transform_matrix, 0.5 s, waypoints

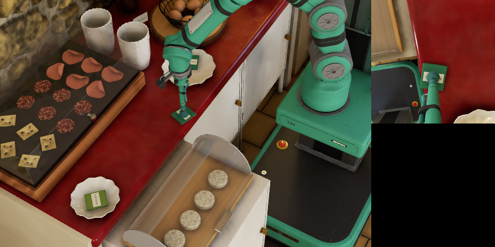R 308 -394 6, 0 0 -100, 1 -100 0, 0. Camera 1414 406 1605, -52 -37 -77, -53 85 -5
matrix: 1.000 0.013 -0.002 0.308 0.013 -1.000 -0.001 -0.394 -0.002 0.000 -1.000 0.006; gripper: 0.000

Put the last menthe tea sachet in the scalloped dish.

matrix: 0.944 0.330 0.000 0.260 0.330 -0.944 0.001 -0.418 0.000 -0.001 -1.000 0.067
